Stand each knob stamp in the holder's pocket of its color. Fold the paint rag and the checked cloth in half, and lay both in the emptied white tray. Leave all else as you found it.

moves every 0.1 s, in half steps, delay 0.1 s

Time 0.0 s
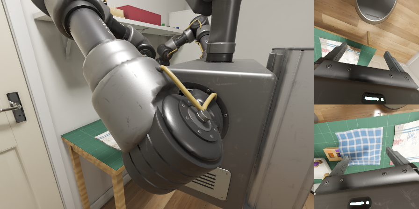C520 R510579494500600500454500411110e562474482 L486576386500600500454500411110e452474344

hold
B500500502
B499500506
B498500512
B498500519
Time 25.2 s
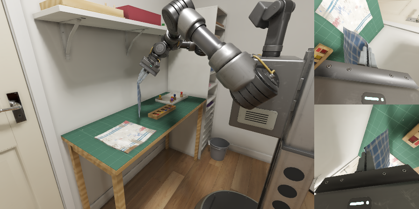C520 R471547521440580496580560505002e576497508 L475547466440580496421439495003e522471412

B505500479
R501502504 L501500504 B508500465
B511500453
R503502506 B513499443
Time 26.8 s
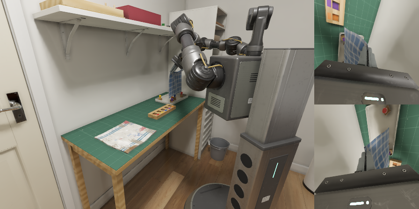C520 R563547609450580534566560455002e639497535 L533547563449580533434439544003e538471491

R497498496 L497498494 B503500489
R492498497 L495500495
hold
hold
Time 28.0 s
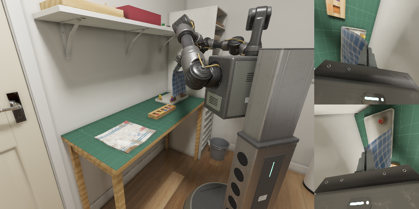C520 R570547612452580536564560452002e643497535 L539547568451580536436439547003e540471496

hold
hold
R496522499 L498522498
R494546497500498500500 L496546498500498500500
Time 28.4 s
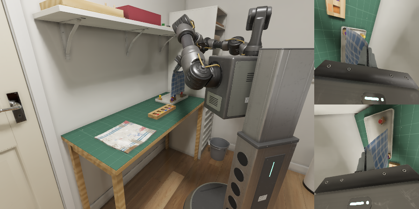C520 R570547612452580536564560452002e643497535 L539547568451580536436439547003e540471496

R492564499500496500500 L494566497
R494568499500496500500 L494572499500498500500
R501568496 L501570494498498498500
R507564489498498500500 L509564489e501530520
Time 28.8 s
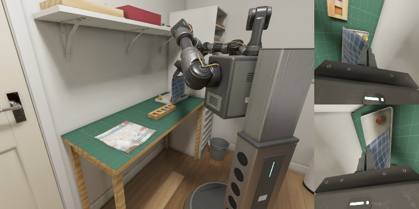C520 R569559612451580535565560454002e644503538 L538559567451580535435439546003e538477500

R520556482498498498500 L522556483498500498500e508524517
R531548476 L533550476498500498500e512520514
R540542473498500498500 L540544473499500496500
R544540469496500498500 L542540469
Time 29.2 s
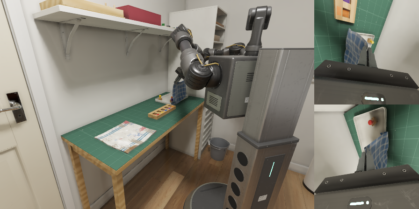C520 R572571609452581534566559454002e652507541 L541571564452581534434441546003e539482504

R544538469 L542538469498500498500
R542538469498500498500 L544538469496500498500
R542540469498500498500 L544538469
R544540469496500498500e546504506 L542538469498500498500
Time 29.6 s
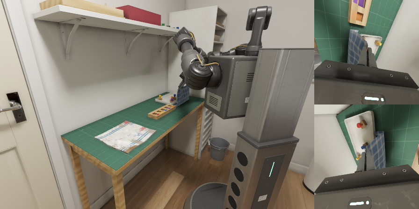C520 R581579602453582533567558453002e664508544 L550579558453582533433443547003e544486506

R544538469496500498500 L544540469498500498500
R542536471498500498500 L542538471498500498500
R542540471499500496500 L542540471498500498500
R542542471 L540542471499500496500e531522508
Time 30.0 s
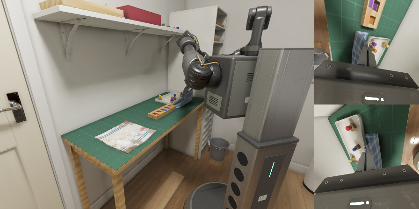C520 R590587596454583532568556452002e674509545 L559587552454583532432444548003e550491509

R538544473496500498500 L540544473
R538546473496500498500 L538544473496500498500
R538546473 L538544473496500498500
R538546475498500498500 L538546475499500496500
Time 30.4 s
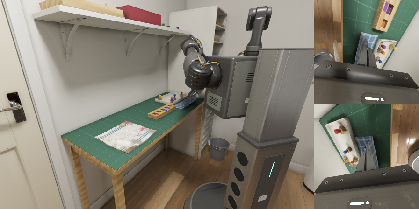C520 R598596590456584530569554451002e681513546 L568596546456584531431446548003e556497511

R536548474499500496500 L538548473499500496500
R536546474499500496500e520518501 L536546474
R531544476498500498500e518516500 L531544478498500498500
R527542479496500498500 L527542481498500498500
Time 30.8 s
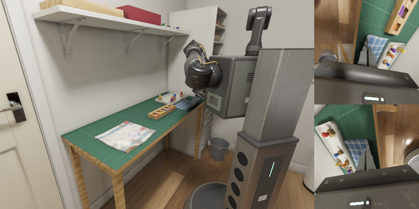C520 R606606585458586530570552451002e688518546 L575606541458586530430449549003e562504513

R522542485 L522542485498500498500
R518538488498500498500 L516540488498500498500
R513536490498500498500 L513536490498500498500
R511532491 L511530491498500498500
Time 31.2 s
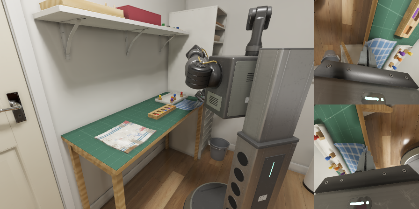C520 R611615582459587528571550450002e691522546 L580615537459587529429450550003e567512514

R507520495 L507520495
hold
hold
R500500500500500498500
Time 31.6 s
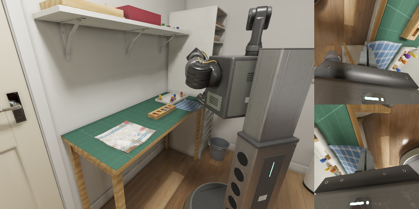C520 R612619580459587528571549450002e691525546 L582619536460587528428451550003e568515515

R500500500
hold
R500498500500500500520 L500500500500500500519
hold
